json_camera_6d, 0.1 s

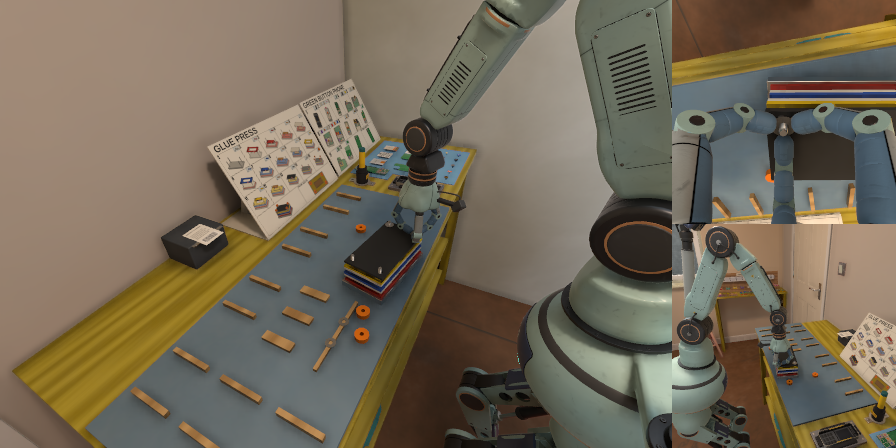R 192 26 792, 4 81 58, -93 24 -28, 15, tips 0 -16 133, 14 8 133, -13 7 133. Base. Camera 575, -5 -82 -58
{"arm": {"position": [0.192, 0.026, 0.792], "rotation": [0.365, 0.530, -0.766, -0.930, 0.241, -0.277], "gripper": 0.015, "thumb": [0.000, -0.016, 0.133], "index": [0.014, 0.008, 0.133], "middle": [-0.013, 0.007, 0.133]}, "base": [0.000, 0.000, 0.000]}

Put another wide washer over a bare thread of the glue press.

{"arm": {"position": [0.192, 0.026, 0.792], "rotation": [0.365, 0.530, -0.766, -0.930, 0.241, -0.277], "gripper": 0.012, "thumb": [0.000, -0.015, 0.133], "index": [0.013, 0.008, 0.133], "middle": [-0.012, 0.007, 0.133]}, "base": [0.000, 0.000, 0.000]}
